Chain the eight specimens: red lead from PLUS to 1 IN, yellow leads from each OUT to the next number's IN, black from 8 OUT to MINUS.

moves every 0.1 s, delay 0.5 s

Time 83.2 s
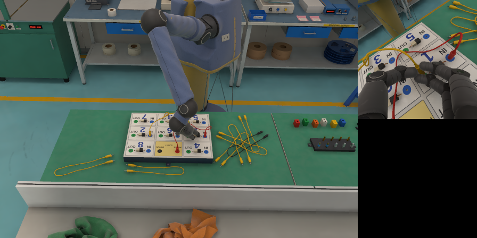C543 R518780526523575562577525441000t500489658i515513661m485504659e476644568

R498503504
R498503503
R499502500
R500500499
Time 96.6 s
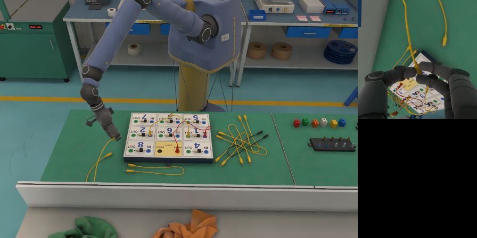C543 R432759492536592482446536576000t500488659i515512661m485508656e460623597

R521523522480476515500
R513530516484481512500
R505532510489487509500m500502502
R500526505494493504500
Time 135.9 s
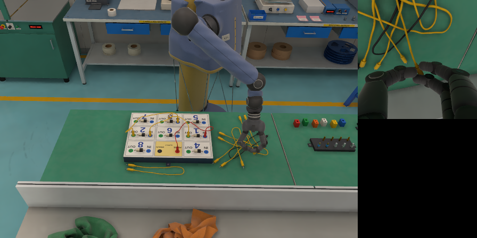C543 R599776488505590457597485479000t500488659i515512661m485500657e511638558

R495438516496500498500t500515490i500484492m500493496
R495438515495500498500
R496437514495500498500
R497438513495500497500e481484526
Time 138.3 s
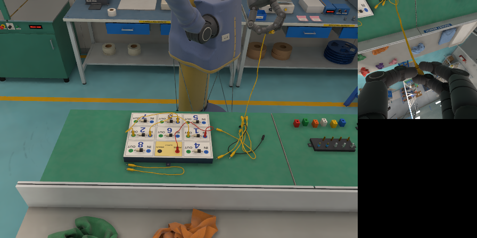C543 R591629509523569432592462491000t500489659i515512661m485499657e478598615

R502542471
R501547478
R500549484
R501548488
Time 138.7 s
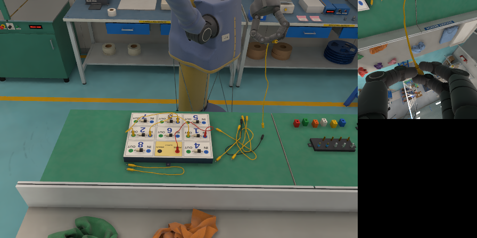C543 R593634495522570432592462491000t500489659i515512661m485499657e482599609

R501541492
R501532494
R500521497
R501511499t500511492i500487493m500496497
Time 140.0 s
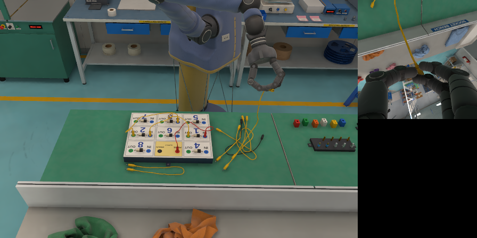C543 R594674477523569432592461491000t500489659i515512661m485499657e479616590

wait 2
R498501499499499501500
R495503494499498503500
R490507487499496506500
R486512482498493509500
R481517475497489514500
R477519470496485518500
R474522468495482522500
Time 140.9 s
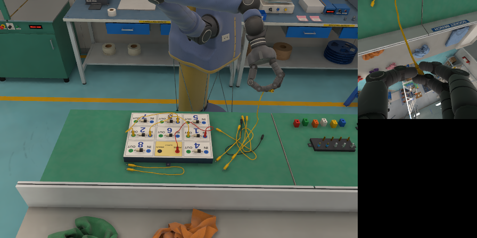C543 R593675475522569431593463493000t500489659i515512661m485499657e479616589

R470524471494479526500
R468523490494477528500
R467522511495476529500
R469524523496475530500
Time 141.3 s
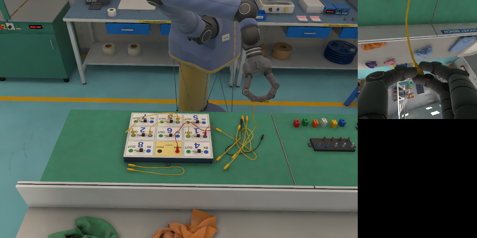C543 R586682465519571432598480507000t500489659i515512661m485499657e480618587

R473530525497475531500
R477536522498474531500
R478538519498474531500
R478538518499475530500e491509496
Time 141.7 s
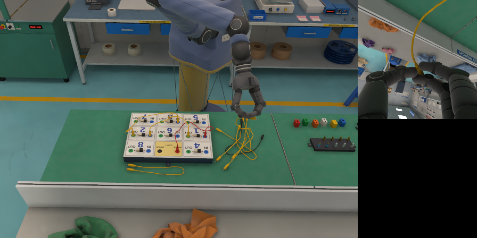C543 R573693457514572432590519539000t500489659i515512661m485499657e479618587

R477538517500474530500e491512494
R477540516501474530500e500503496
R479540516501475530500e509497496
R481542515502475529500
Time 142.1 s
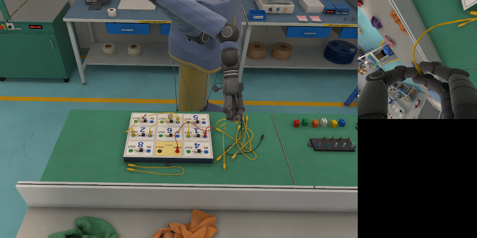C543 R561708466507574433550556566000t500489659i515512661m485499657e475615593

R481546514503475529500e498517484
R483549512503476527500e497523478
R485554510503477525500
R491554507503480523500
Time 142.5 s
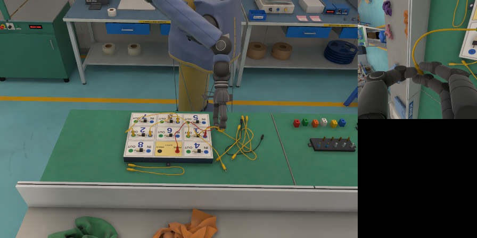C543 R550726473499575434492566575000t500489659i515512661m485499657e473616594

R497552505503483519500
R500546503502490511500
R499537502500496504500
R499524502t500513492i500485492e504517485
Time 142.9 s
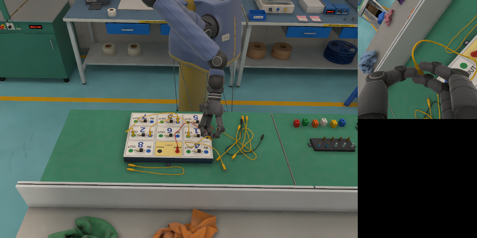C543 R542748478492575435439548563000t500489659i515512661m485499657e475620589

R499514503t500510493i500487493m500497498
R500504502
hold
hold
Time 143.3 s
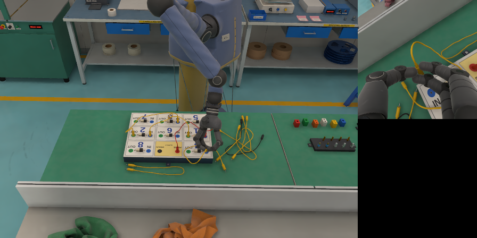C543 R540771479488575435418529550000t500489659i515512661m485499657e483626577

hold
hold
hold
hold
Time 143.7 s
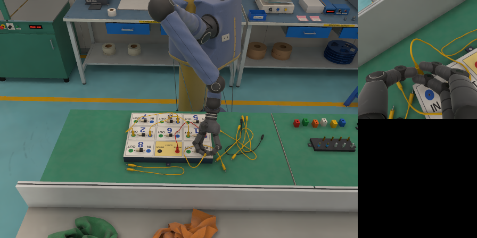C543 R540777480488575435418529549000t500489659i515512661m485499657e485630573

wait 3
R502499508
R503500515t500508495i500489495m500498499
R504500520t500507495i500490495m500499499
R504502522t500506496
R504505518t500504498i500493497m500502501
R503508511t500504498
R501506504
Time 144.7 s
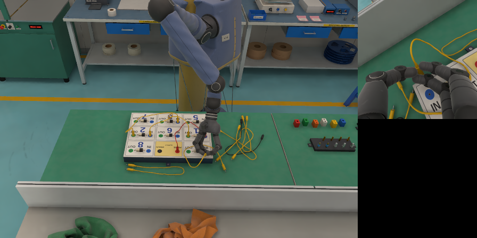C543 R540777482488575435418530549000t500489659i515512661m485499657e485630574

Rt500504497
hold
Rt500505496i500492496
R501498502m500499500
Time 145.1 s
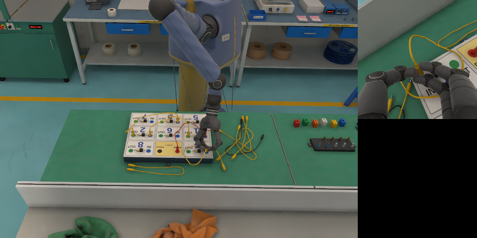C543 R542779489488575435418530549000t500488659i515512661m485500658e486629574

R501500502
R500502503
R500502504t500504498i500494497m500502501
R500501504
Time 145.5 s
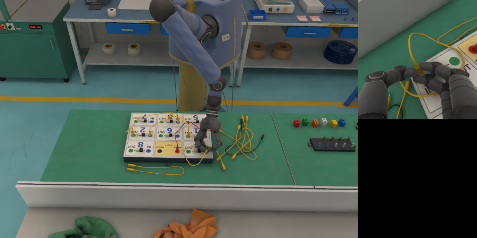C543 R542781490488575435418530549000t500488659i515512661m485501658e486630573

R501500504t500504497m500501500
R501499504t500505496i500493496
R501498505t500506496i500492496m500499500
R501498506t500507496
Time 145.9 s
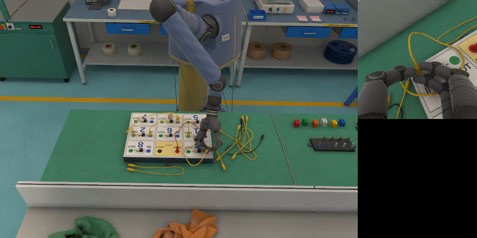C543 R542781490488575435418529549000t500488659i515512661m485500658e486631572

R501497507i500491495m500498499
R501497507t500508495
R501497508
R501498508
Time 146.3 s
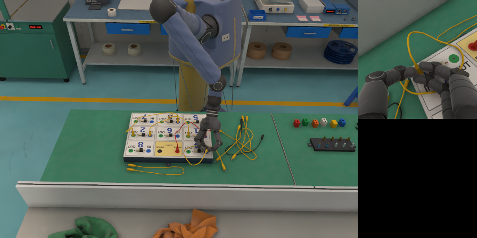C543 R542782491488575435418530549000t500487659i515512661m485501658e486631572

R501498508
R501498507
hold
hold
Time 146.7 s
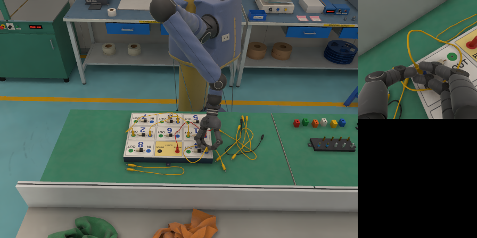C543 R543781493488575435418530549000t500487659i515512661m485500657e487630572

R501499502
hold
hold
hold
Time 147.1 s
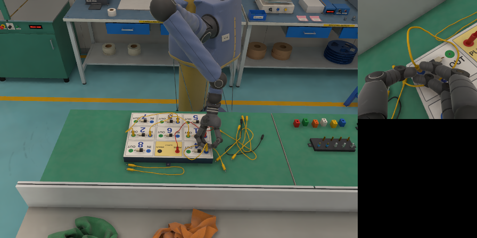C543 R543781495488575435418530549000t500487659i515513662m485500657e487629573

R500499502502500500500t500510494i500487493m500498498
R500499502504500499500t500516490i500482490m500493496
R500501501505500499500t500520486i500479487m500489493
R500503502506500499500
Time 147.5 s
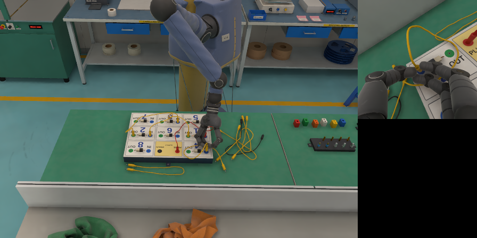C543 R543781496488575435418529549000t500487659i515513662m485500657e487629573

R501504502505500499500t500520486i500478486
R500504500504500499500i500477486
R500506501503500499500
R500507501
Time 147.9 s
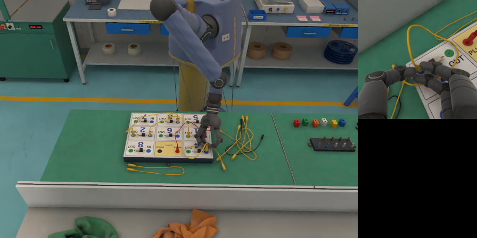C543 R543781496488577437418528550000t500488659i515513662m485499657e486629573

R500508501e501507494
R500507501
hold
Ri500478488
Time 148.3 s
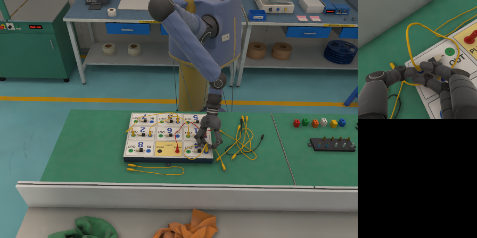C543 R543783495489581443418526552000t500488659i515514662m485498657e484631573

hold
hold
R500502502t500510494i500488495m500495497
R500498502t500500501i500499500m500499500
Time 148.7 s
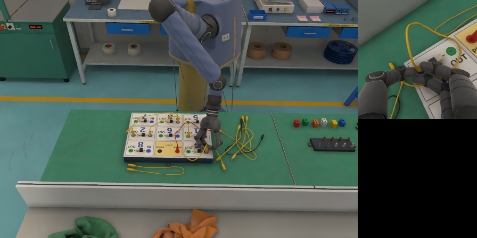C543 R543784495489581443418526552000t500489658i515513661m485498657e485631572

R500496502t500498500i500501500m500501500
R500495502t500497500i500503500m500503500
Rt500496499i500504499m500504499
Rt500493500i500507499m500514502
Rt500491501i500508498m500515501
Rt500494500i500504499m500517503
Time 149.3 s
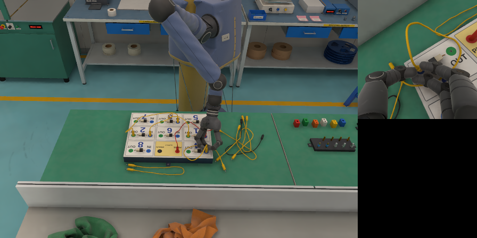C543 R543784495489582443418525552000t500488658i515514662m485498657e485631573

Rt500497500m500512502
Ri500499500
hold
hold
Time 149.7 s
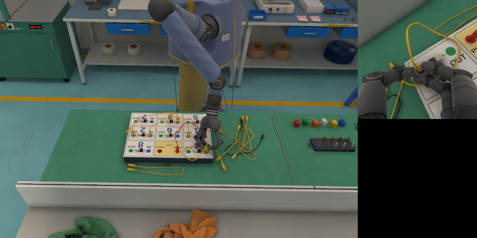C543 R543783495490582444419526552005t500483658i515518661m485503657e484630573

hold
R501489507m500501501
R502478512500501500500m500502501
R502461513500503498500m500501500
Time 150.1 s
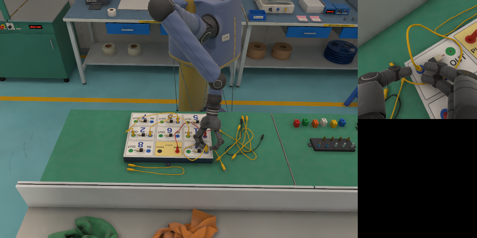C543 R543783495490582444419526552022t500477658i515522660m485520660e484630573

R503451509500506495500e488477527
R507455499501516487500e488486520
R512466488503528479500
R517480480503533476500
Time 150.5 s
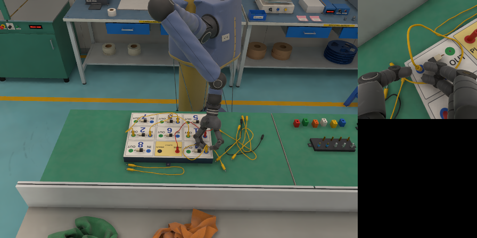C543 R543782496490582444419526552022t500477659i515522660m485521660e484629574

R519490478503534475500
R519495479504536475500
R517496480504536476500
R517498481504537478500
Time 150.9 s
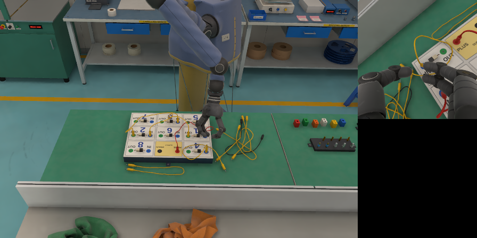C543 R545764499491583445429533562022t500477659i515522660m485522660e480620585

R517502482505537478500
R516508484506537479500e501527480
R512514486507538480500
R509519489507538481500
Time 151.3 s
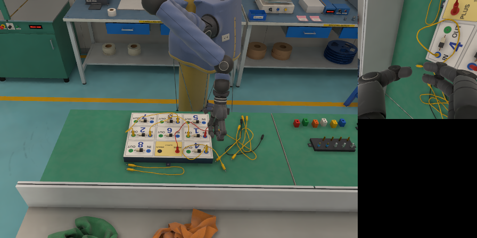C543 R553759489496589454486545588022t500477659i515522660m485522660e477627581

R506524493507538482500
R503529497508538483500
R501532499508536484500
R500535500506528488500
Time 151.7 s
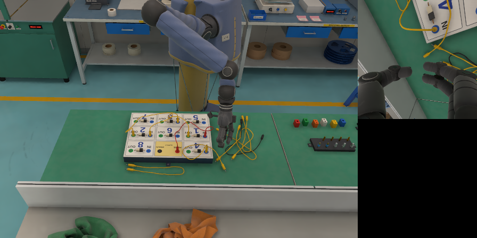C543 R560761481502592462550532580022t500477659i515522660m485522660e477637573

R500535501504518492500
R500526502502508496500
R500516502
R500505502500500500500
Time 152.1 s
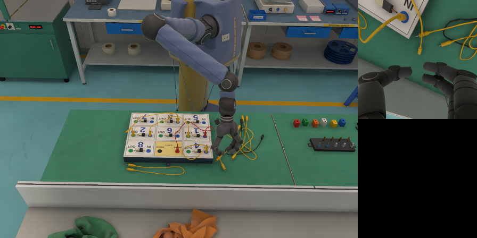C543 R564772477507595471592505539022t500477659i515522660m485522660e475651565

R500500502
hold
hold
R500501500502500501500
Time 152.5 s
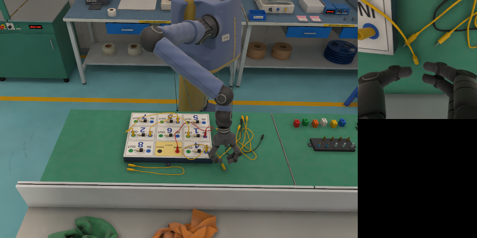C543 R564787477511596475599491509022t500477659i515522660m485522660e473662561

R500503500504501502500
R500505499506502503500
R499506499508502503500
R499509501507501503500
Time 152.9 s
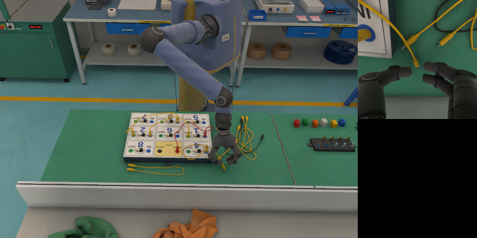C543 R564789477511596475599491509022t500477659i515522660m485522660e474663560

R499511502504501502500
R499508502
R499504502
R499501502500500500500
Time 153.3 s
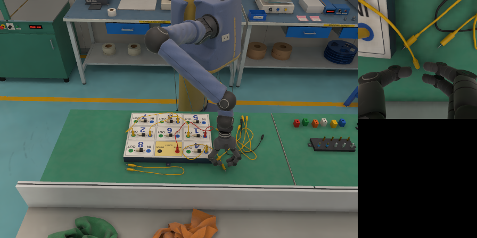C543 R564792476508598482600493507022t500477659i515522660m485522660e480661558

hold
hold
Rt500504500i500496500m500496500
Rt500505500i500495500m500495500
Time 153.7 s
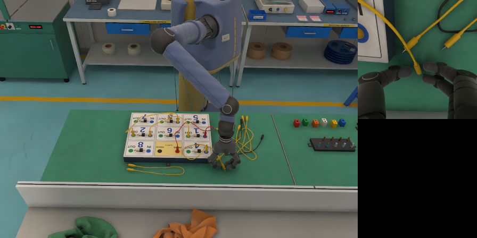C543 R563796477505599488600495505022t500477659i515522660m485522660e486661555

Ri500495500m500495500
Rt500504500i500495500m500495500
Ri500495500m500495500
Rt500503500i500495500m500495500
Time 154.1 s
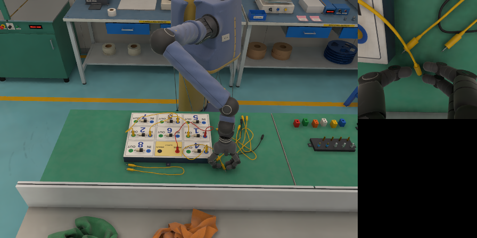C543 R563797477505599488600495505022t500477659i515522660m485522660e486661555

Rt500504500i500495500m500501500
Rt500504500i500495500
Rt500500499i500499499m500499499
Rt500502497i500498498m500496499
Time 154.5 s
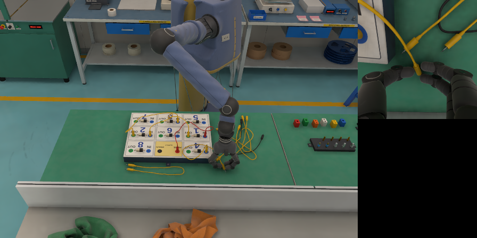C543 R563797477505599488600495505011t500483659i515516660m485516660e486661555

Rt500505496i500496497m500493498
Rt500507496i500495497m500494498
hold
Rt500508495i500494497
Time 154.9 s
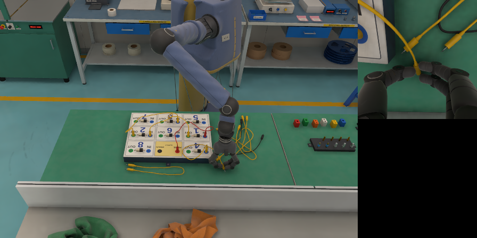C543 R563797477505599488600495505006t500485660i515511661m485515660e486661555

Ri500492497m500499501
hold
Rt500507496
R500497501t500509494i500490495
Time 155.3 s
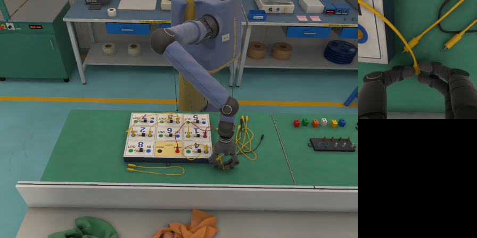C543 R563797477505599488600495505003t500485659i515511660m485510658e486661555

R500490501t500514491i500487492m500496498
R500479501t500515490i500485492m500495498
R500462502t500516490i500484491m500494498
R500448502500501500500i500483491m500498501
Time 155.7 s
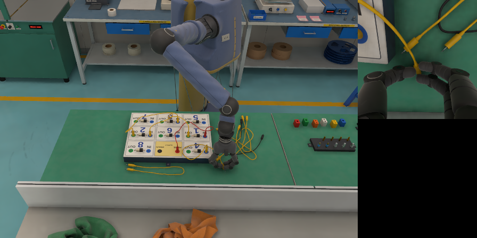C543 R563797477505599488600495505002t500486659i515512660m485508658e486661555

R499441502501505498500i500482490
R497442504502509496500t500514490m500501502
R489455512503512494500e474503512
R482469520504513494500e463519511
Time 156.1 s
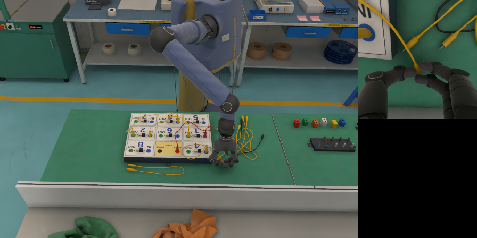C543 R563791477505599488600495505000t500488658i515512660m485504656e485659556

R479478523505513494500
R482487521504512495500
R485494519504511496500
R485497518504510496500i500483490m500502502
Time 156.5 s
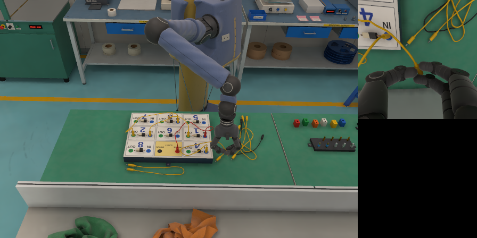C543 R562767478509599488599491496000t500489658i515512661m485502656e480652562

R484497519504510496500
R486498517503509497500
R491499512503506498500
R494499509503505498500m500503503
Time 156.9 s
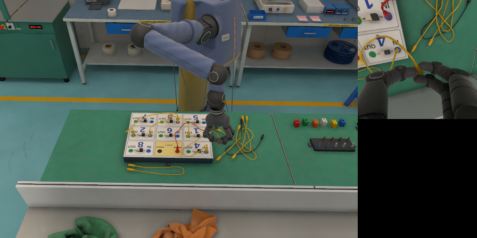C543 R554759487516598491596482476000t500489658i515512661m485502657e462661568

R494498508502504498500
R493499509502504499500
R493499509502504499500e493517502
R494499509502504499500e493510504
